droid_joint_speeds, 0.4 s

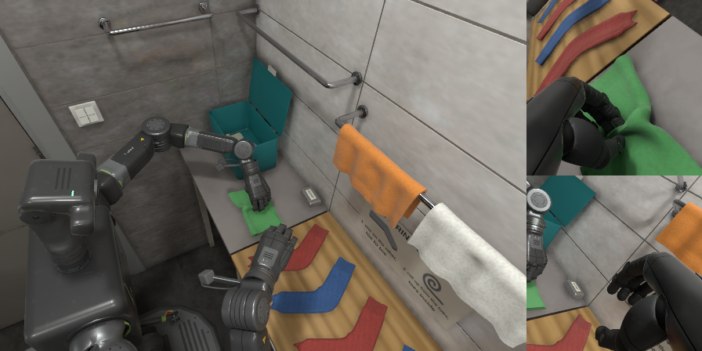R joints 61 48 -21 132 67 -70 23, 454 -121 1084, 42 38 -83, 62 55 56, 41, tips 14 19 124, 21 75 125, 4 75 125, -12 75 121, -28 77 109. L joints 99 44 -99 80 126 -63 -64, 533 173 860, 0 0 -100, 0 100 0, 5, tips 13 -39 123, 22 -59 125, 5 -59 124, -12 -56 122, -27 -57 109. Torso joints 215. Base. Camera 258 -457 1755, 31 61 -73, 90 -44 0

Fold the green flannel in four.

[0.00, 0.00, 0.00, 0.00, 0.00, 0.00, 0.00, 0.57, 0.000, 0.000, 0.000, 0.000, 0.000, 0.000, 0.000, 0.000, 0.000, 0.000, 0.000, 0.000, 0.000, 0.000, 0.000, 0.09, 0.01, 0.05, 0.01, 0.01, -0.10, 0.08, 1.00, 0.000, -0.003, -0.001, 0.000, 0.002, 0.000, 0.000, 0.003, 0.001, 0.000, 0.002, -0.002, 0.000, 0.002, 0.000, 0.000, 0.000, 0.000, 0.000]
